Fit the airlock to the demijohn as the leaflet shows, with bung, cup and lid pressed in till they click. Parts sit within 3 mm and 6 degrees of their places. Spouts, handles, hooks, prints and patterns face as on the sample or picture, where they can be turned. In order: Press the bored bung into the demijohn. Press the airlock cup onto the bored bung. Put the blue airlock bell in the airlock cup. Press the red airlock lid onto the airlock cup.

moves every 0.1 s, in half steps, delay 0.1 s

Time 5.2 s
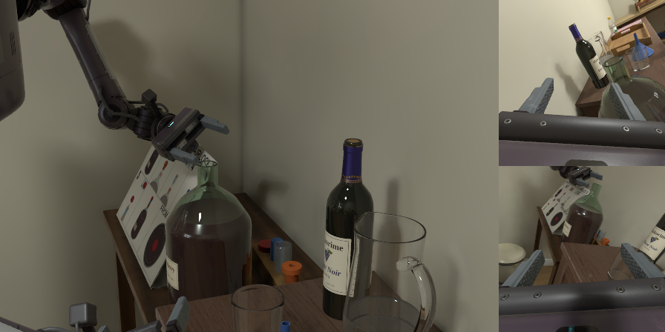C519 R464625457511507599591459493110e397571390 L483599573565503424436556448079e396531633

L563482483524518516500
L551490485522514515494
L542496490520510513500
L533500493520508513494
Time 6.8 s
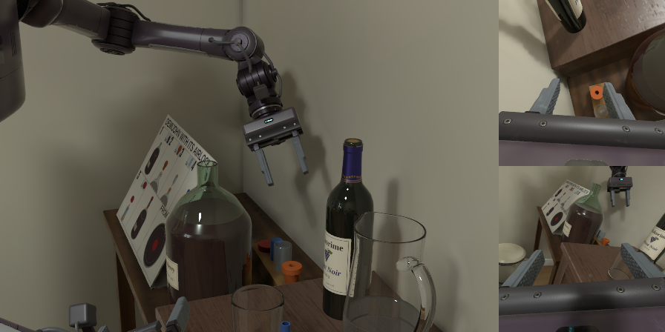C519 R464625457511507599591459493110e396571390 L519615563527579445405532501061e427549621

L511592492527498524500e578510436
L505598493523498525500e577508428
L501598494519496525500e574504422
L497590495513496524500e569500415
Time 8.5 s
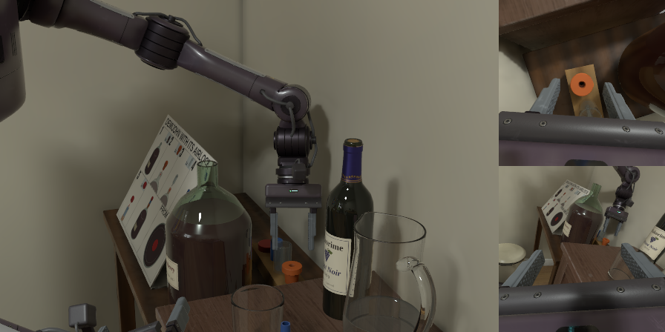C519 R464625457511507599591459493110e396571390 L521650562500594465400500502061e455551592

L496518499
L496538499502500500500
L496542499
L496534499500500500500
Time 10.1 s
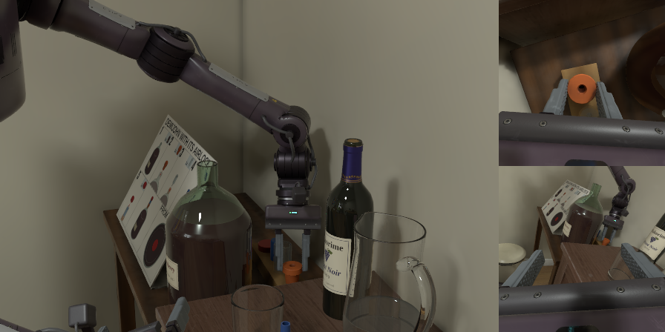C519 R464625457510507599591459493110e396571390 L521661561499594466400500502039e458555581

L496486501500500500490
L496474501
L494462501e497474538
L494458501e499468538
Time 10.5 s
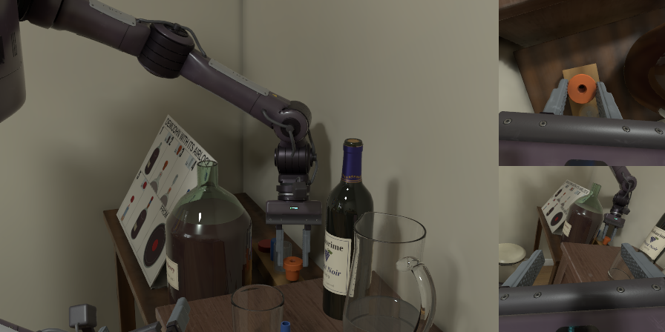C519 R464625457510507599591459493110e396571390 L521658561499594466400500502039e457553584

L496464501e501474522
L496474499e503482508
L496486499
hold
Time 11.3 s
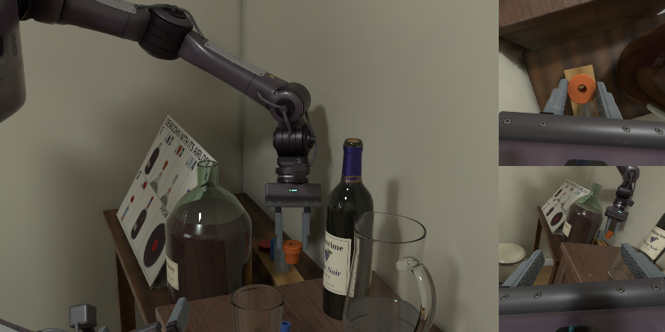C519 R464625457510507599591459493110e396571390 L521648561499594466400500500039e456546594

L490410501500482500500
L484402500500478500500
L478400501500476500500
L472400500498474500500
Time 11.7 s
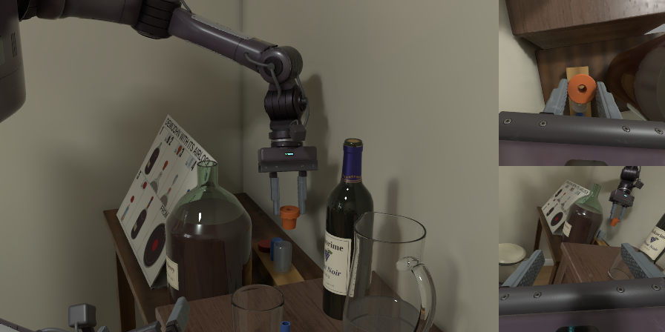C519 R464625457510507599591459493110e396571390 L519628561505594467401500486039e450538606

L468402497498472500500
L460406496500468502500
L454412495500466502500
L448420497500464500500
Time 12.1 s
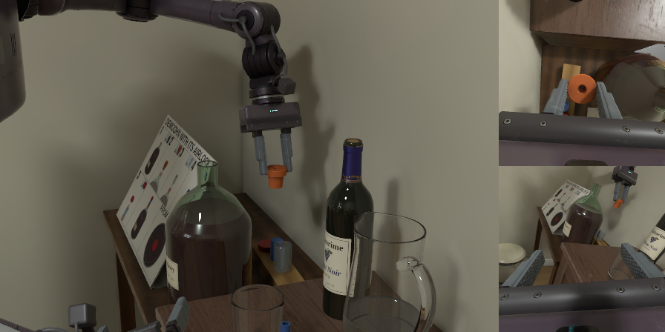C519 R464625457510507599591459493110e396571390 L511607561513594468407500463039e440531618

L442426496500464500500
L438436495500464502500
L434444495500464502500
L430454494500466500500
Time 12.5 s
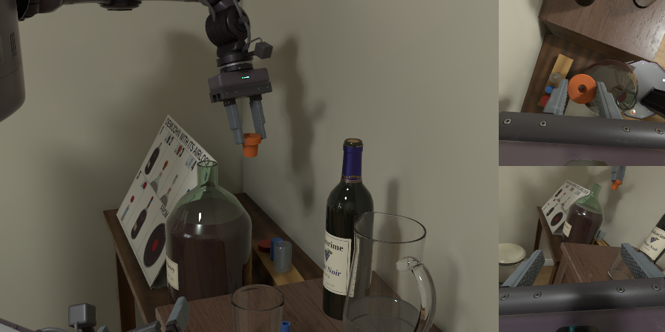C519 R464625457510507599591459493110e396571390 L499592560521594473421500439039e429527625

L428464494500466500500
L428478494500466502500
L432492494500468502500
L448506495498474500500
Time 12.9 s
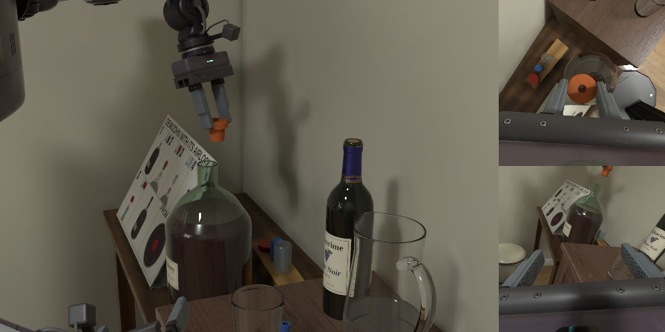C519 R464625457510507599591459493110e396571390 L483585559527594479439500421039e420524629

L464516497500482500500
L480512499
L494504499500498500500
hold
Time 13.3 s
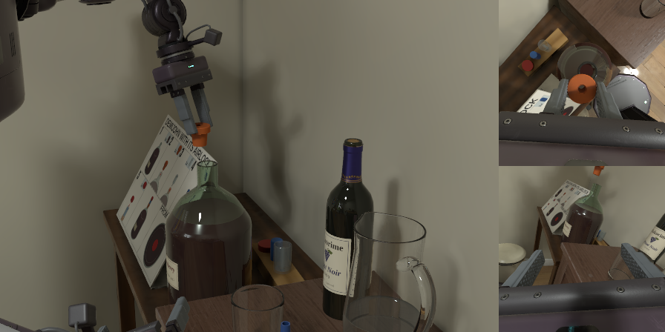C519 R464625457510507599591459493110e397571390 L477587558529594483448500414039e416524631

hold
L503502490
L509506481
L511510479
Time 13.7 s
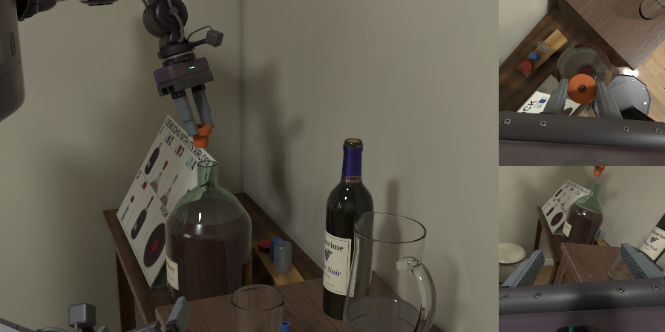C519 R464625457511507599591459493110e396571390 L478588557529594482448500414039e417524630

L511514481
L506516485
L503518490
L501518496
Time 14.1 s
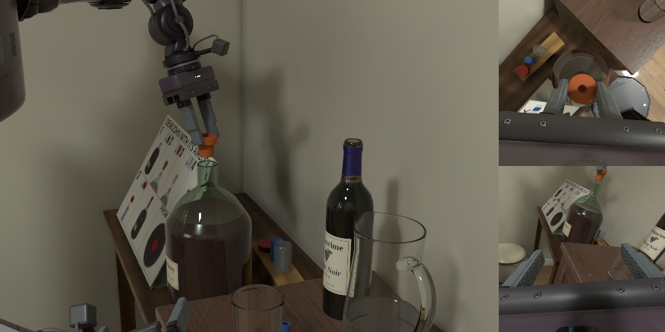C519 R464625457511507599591459493110e396571390 L480592553529594483448500414039e423526628

L498518500
L498518502e500500500
L498520502e500500500
L498520500e502504498
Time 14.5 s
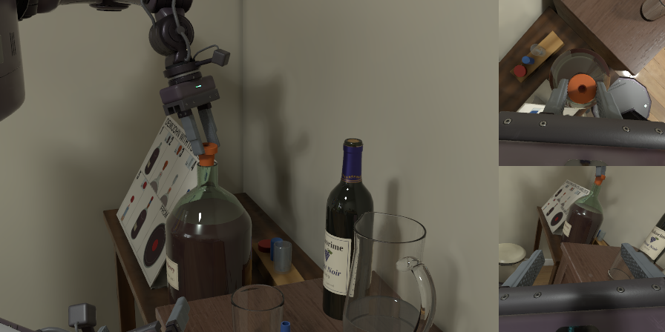C519 R464625457511507599591459493110e397571390 L481596552529594483448500414039e423527628

L498522500e502508498
L498520500e502506498
L496518501
L496516499
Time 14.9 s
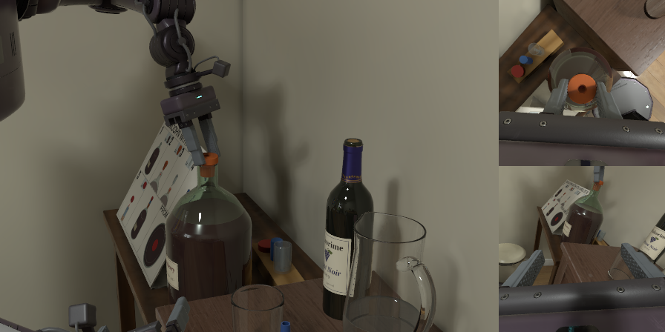C519 R464625457511507599591459493110e397571390 L481601552529594483448500414039e423528628

L498516500
L498522500
L498526500
L498526500499500504500
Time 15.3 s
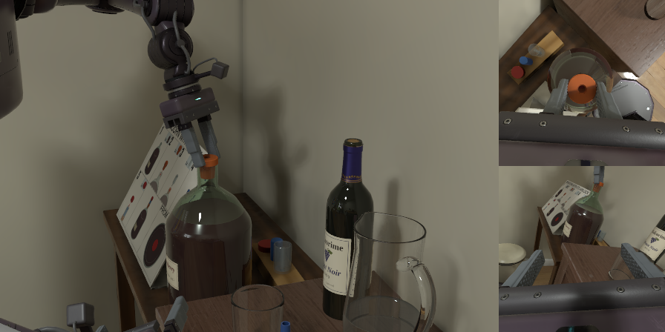C519 R463625457510507599591459493110e397571390 L481601552531593482449501414039e423528628

hold
hold
L496530501
L496534499
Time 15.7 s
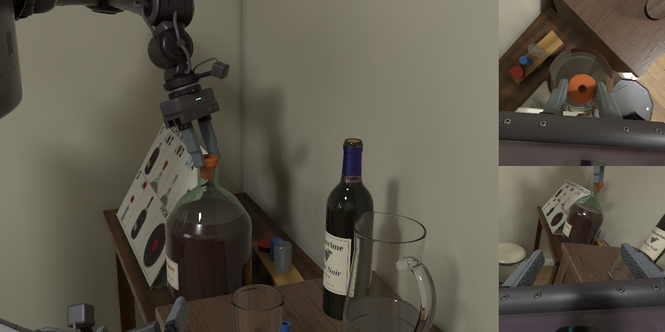C519 R464625457510507599591459493110e397571390 L481601552531593482449500414039e423529628

L496538499
L496542499
hold
hold
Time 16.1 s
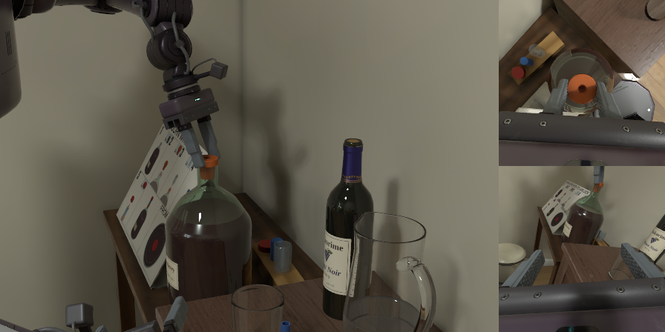C519 R463625457511507599591458493110e397571390 L481601552532593482449501414039e423529628

L496520499
L496502499
L496496499
hold
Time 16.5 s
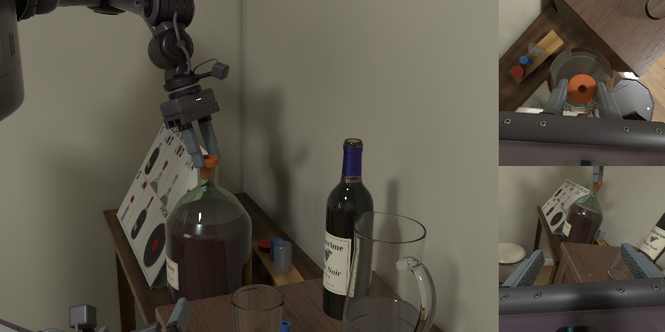C519 R464625457511507599591459493110e397572390 L481601552530594483449501414039e423529628

hold
hold
L496498499500500500500
hold
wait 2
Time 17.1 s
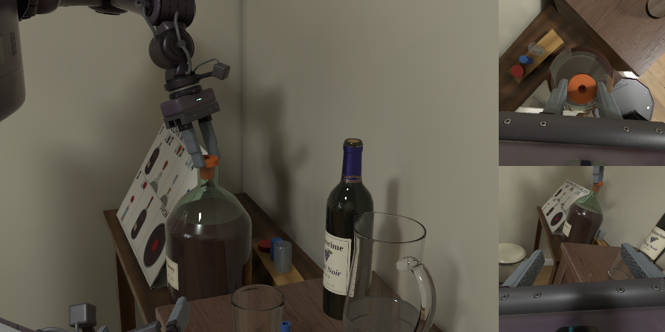C519 R464625457511507599591459493110e396571390 L481601552530594483449501414039e423529628

hold
hold
hold
hold
L496498499500500500514
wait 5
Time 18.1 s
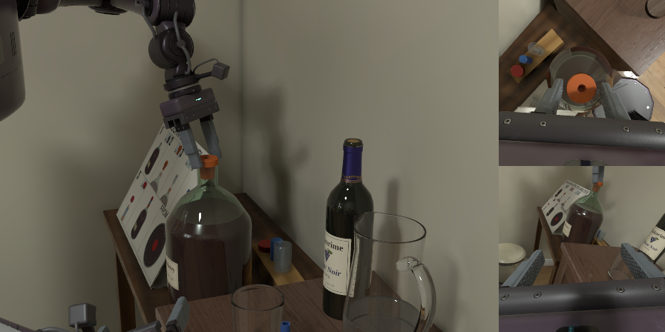C519 R464625457510507599591459493110e396571390 L480601552530594483449501414053e423529628

L500500502500500500505
L506488503498504500500
L515468506498510502500
L536460517500518502500
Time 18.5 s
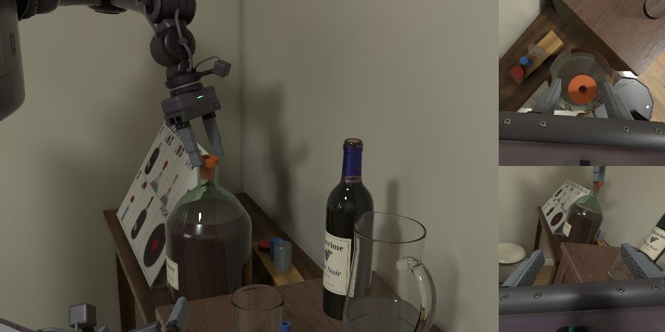C519 R464625457510507599591459493110e397571390 L481599553529594482447500415058e423528628

L560466531500526500500
L577484539500530500500
L583502544500532500500
L578522545500532498500
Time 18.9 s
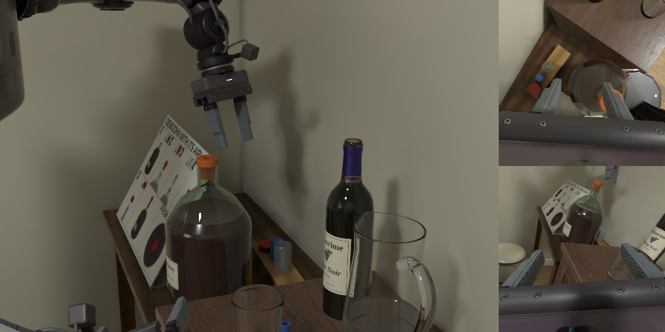C519 R464625457511507599591459493110e397571390 L496594560524594476431499428058e425527627

L570542544500532498500
L559562539500528498500
L546578535500524498500
L535586527500520498500
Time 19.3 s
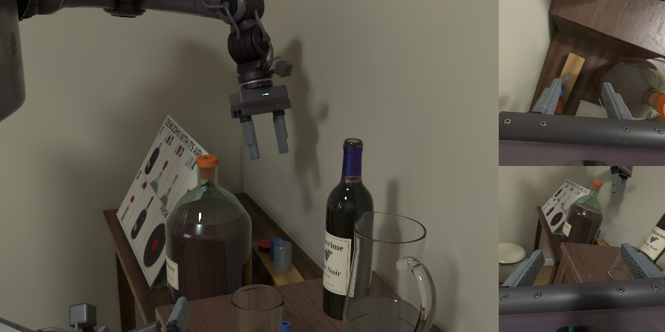C519 R464625457511507599591459493110e396571390 L511605569518594471416500445058e432530623

L523594521500516500500
L516596514500512500500e530526472
L510598512500510498500
L505596509500508498500
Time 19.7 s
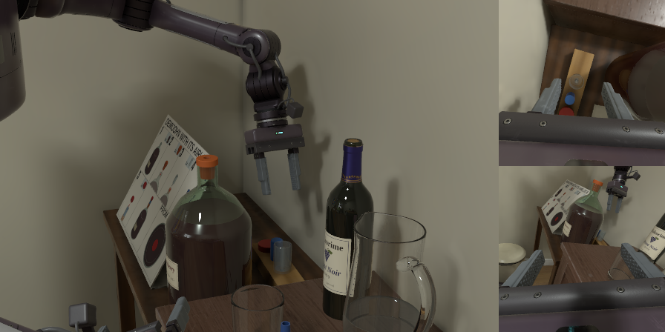C519 R464625457511507599591459493110e396571390 L517626573515594469411499455058e439536618

L501594504500506498500
L500576502
L498556502502502500500
L498534502
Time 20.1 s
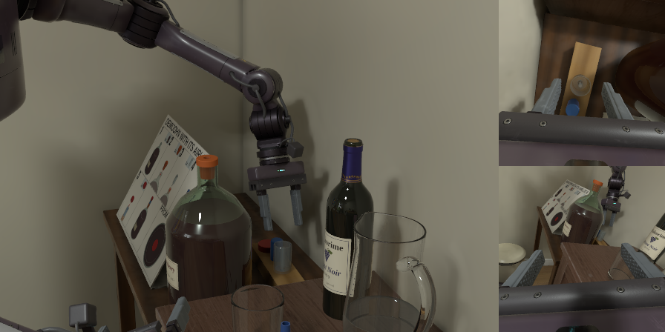C519 R464625457511507599591459493110e396571390 L517645574514594469409500459058e443543612

hold
hold
hold
L498502500
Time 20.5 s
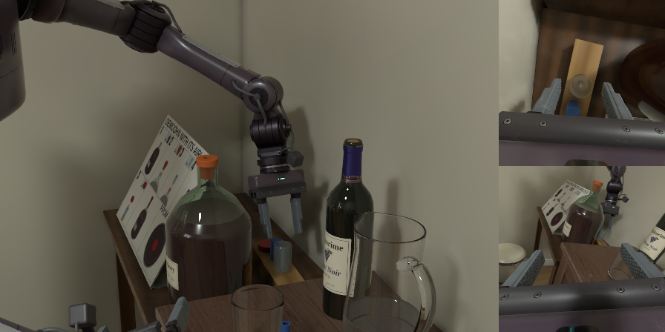C519 R464625457510507599591459493110e397571390 L517648574513594469409500460058e444545610

L498518500
L498536498
L498540500
L498536500
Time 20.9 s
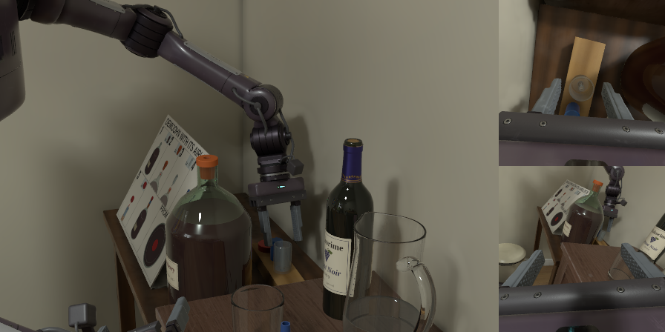C519 R464625457511507599591459493110e397571390 L517654574513594469409500460058e445548608

L498526502
L496518499498500498500
L498508500
hold
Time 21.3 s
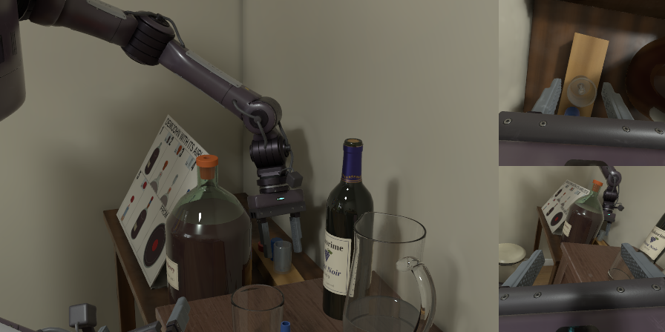C519 R464625457511507599591459493110e397571390 L517659574514594468409500460058e446551605

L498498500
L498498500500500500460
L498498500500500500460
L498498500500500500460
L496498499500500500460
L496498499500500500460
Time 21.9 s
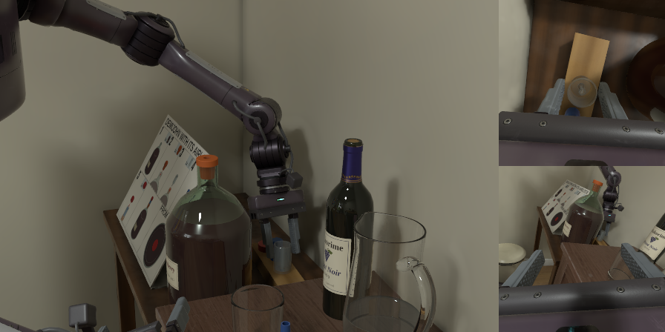C519 R464625457510507599591459493110e397571390 L518659574514594468409500460041e446551605

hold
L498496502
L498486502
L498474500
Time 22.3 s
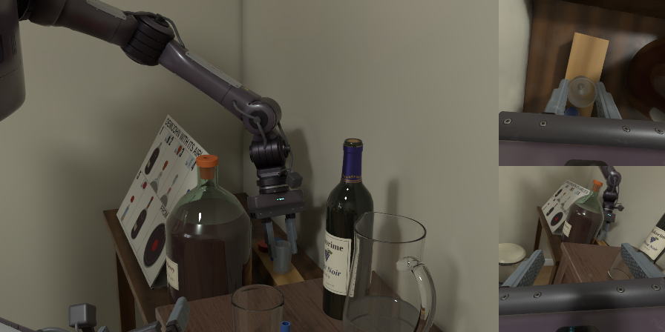C519 R464625457511507599591459493110e397571390 L517659574514594468409500460037e446551605

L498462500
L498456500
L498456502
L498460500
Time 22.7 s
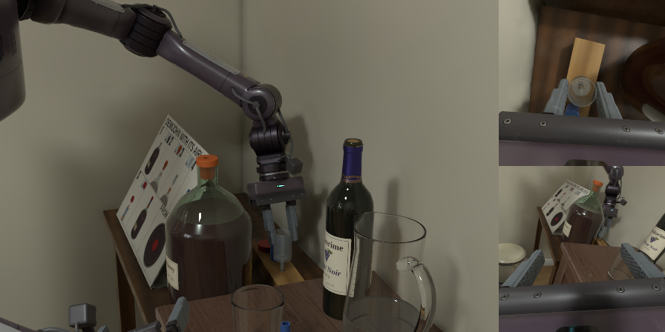C519 R464625457510507599591459493110e397571390 L517651574514594468409500459038e444547609

L498470500
L498484500
L498492502
L498496500
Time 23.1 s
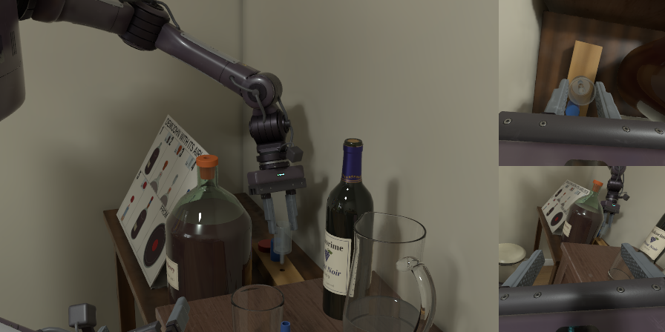C519 R464625457510507599591459493110e397571390 L517646574514594468409500459037e443544611

hold
hold
L498476500500498500500
L498450500
L496428497500496500500
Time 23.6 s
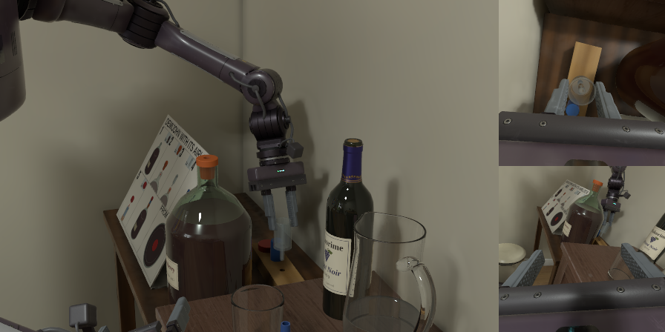C519 R464625457510507599591459493110e397571390 L518642574514594468409500459037e443544612

L490416497500494500500
L489406494500492500500
L485402492500492500500
L481402489500490500500
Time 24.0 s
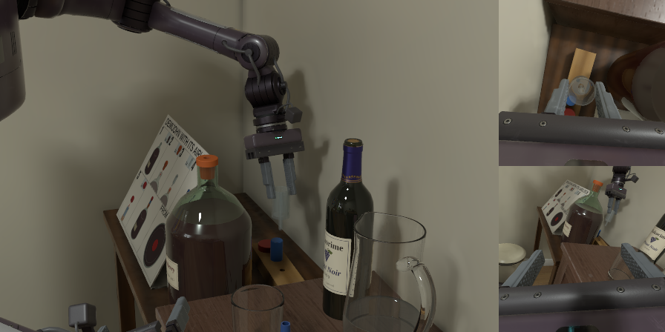C519 R464625457510507599591459493110e397571390 L516623573516594469411500454037e438537618

L478406487500488502500
L474408486500486502500
L468408483500484500500
L462410481500482500500
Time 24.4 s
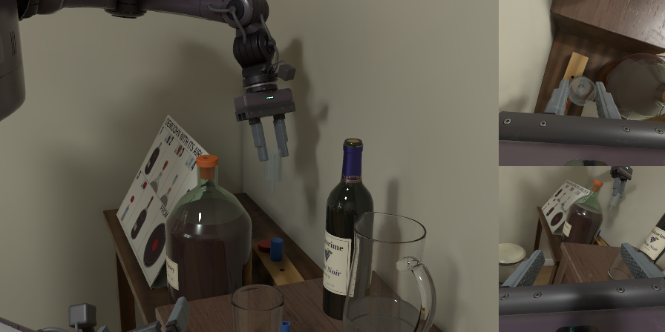C519 R464625457510507599591459493110e397571390 L511603570519594471416500445037e433530623

L458412480500482502500
L451418477500480502500
Re504500499 L445424474500478500500e480466511
L437430473500474500500e477458509
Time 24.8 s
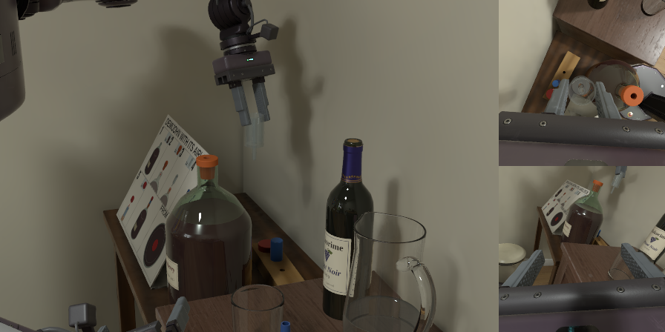C519 R464625457510507599591459493110e397571390 L501584565523594474425500433037e427525626

L429438472500472502500e479462507
L427458473500472502500e481474507
L429476476500474500500e481480505
L442496480500480500500
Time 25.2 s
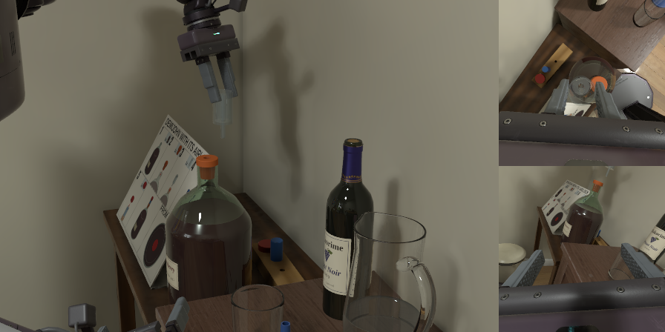C519 R464625457510507599591459493110e397571390 L487572559528594480441500419037e421517629

L462512486500484502500
L481512493
hold
hold
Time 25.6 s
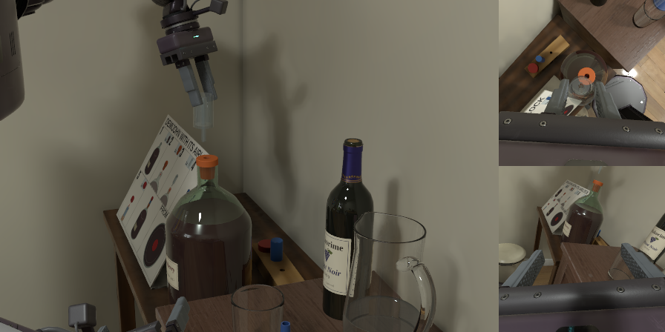C519 R464625457510507599591459493110e397571390 L480574557529594483449500414037e420516629

hold
L499502492
L502506484
L505508482
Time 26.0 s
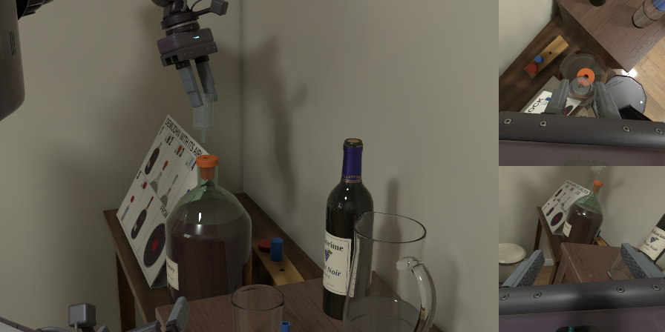C519 R464625457511507599591459493110e397571390 L480574556529594483449500414037e420516629

L505510482
L502514486
L499514492
L496514497
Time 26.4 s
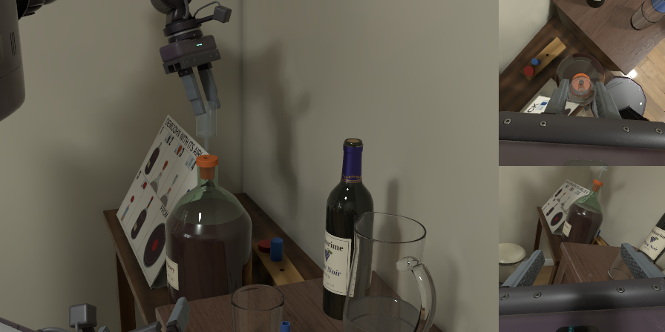C519 R464625457511507599591459493110e397571390 L481577552529594483449500414037e424516627

L496516499
L498518502
L498520502
L498524502
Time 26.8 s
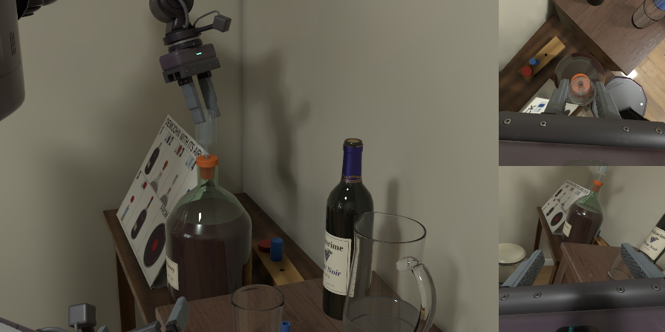C519 R464625457511507599591459493110e397571390 L481581552529594483449500414037e425517627

L498528500
L498526500
L498520500
L498516500
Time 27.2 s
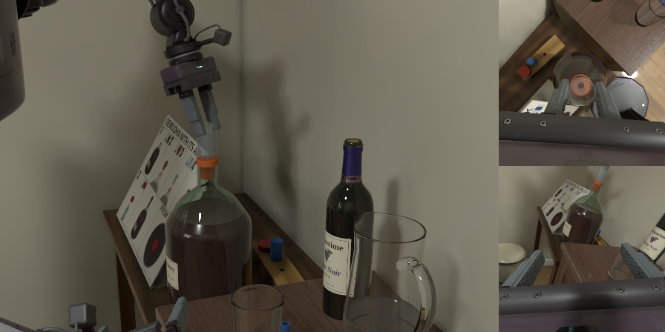C519 R464625457511507599591459493110e397571390 L481587552529594483449500414037e424519627

L496516501
L496522501
L498526502500500502500
hold
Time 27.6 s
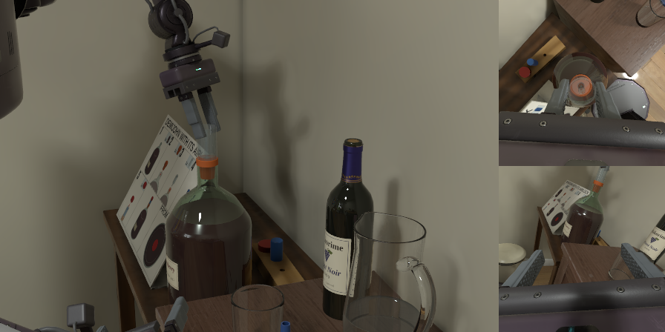C519 R464625457510507599591459493110e397571390 L481588552530594482449501414037e424520628

hold
L498510500
L498498500
L496496499
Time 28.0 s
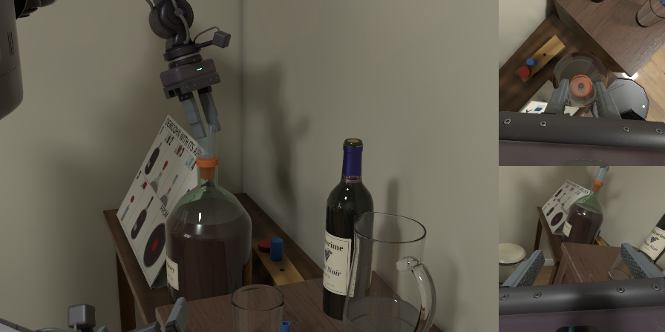C519 R464625457511507599591459493110e397571390 L481588552530594482449500414037e424520628

hold
hold
hold
L496496499500500502513
hold
